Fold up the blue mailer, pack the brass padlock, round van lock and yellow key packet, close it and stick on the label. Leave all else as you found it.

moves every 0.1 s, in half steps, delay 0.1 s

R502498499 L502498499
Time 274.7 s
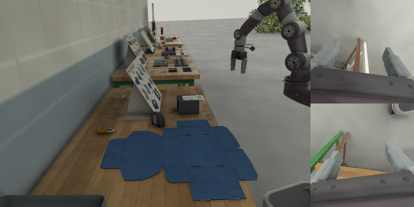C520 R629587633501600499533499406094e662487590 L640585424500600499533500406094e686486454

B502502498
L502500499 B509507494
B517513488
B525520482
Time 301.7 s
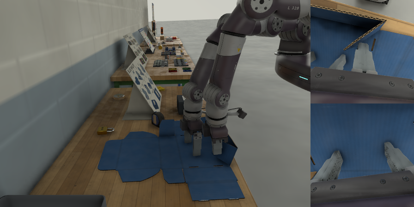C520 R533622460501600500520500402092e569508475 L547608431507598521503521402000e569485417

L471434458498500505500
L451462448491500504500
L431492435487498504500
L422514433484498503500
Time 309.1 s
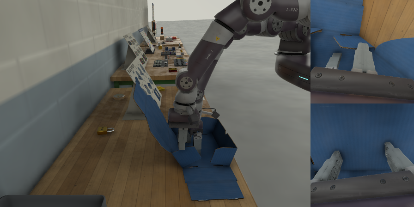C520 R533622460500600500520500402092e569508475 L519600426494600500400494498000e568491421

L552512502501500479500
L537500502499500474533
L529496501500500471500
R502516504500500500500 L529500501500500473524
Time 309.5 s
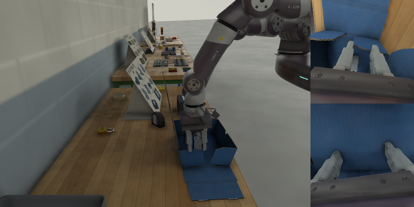C520 R533622460500600500520500402093e569508475 L532602426511599500401511498045e568491421

L529500501
L529508501500500496524
L527504500500500500500
L525510501500500500500
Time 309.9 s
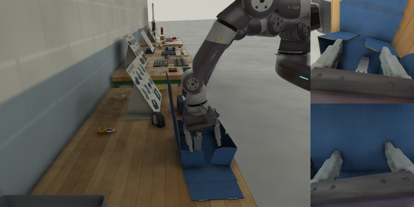C520 R533622460500600500520500402093e569508475 L538600426517598501402517498094e569488422

L516510501501500506500
L507510501499500512500
L503512501498500514500
L500512500501500515489
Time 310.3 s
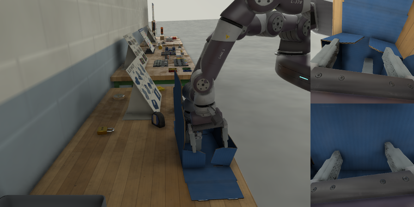C520 R533622460500600500520500402093e569508475 L541602427510600500400510498094e570485422

L500512504500500509500
L498516510500498504480
L495516513
L493516514499500503490
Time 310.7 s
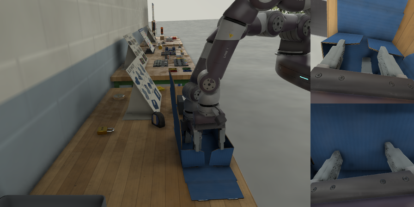C520 R533622460500600500520500402093e569508475 L540603428502600500400503498071e571485423

L491518513500502504500
L490516511
L493516508
hold
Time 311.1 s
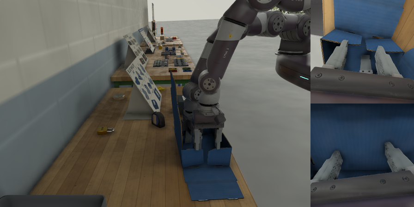C520 R533622460500600500520500402093e569508475 L539603430500600500400500498060e571485425

hold
hold
R508472503
R514426507 L496516500
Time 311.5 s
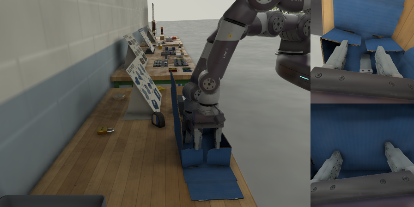C520 R533622460500600501520500402094e569506475 L539604431499600500400499498060e571485425

R513402514498506501500 L496518500
R518408529500512500500
R517426554502522499500
R516444579501528497500
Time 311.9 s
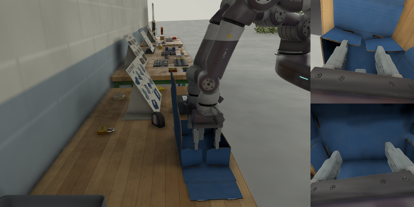C520 R537602465499600500513500401094e573485480 L539604431499600500400499499060e571485425

R510470595499520498500
R502488606
R499496609
R498498607
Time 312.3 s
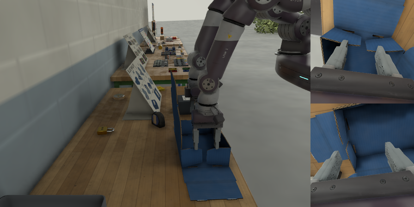C520 R538597483499600499502499400094e572479491 L539604431499600500400499499060e571485425

R497502606 L499518498
R498510603
R498534588499500498500
R497560568496500500500
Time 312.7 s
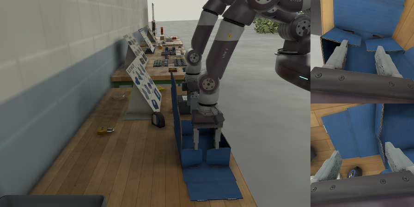C520 R538599508500600498502498400094e570481510 L539604431499600500400499499060e571485425

R498576547494500501500
R499582531496500500500
R501574520
R500558509
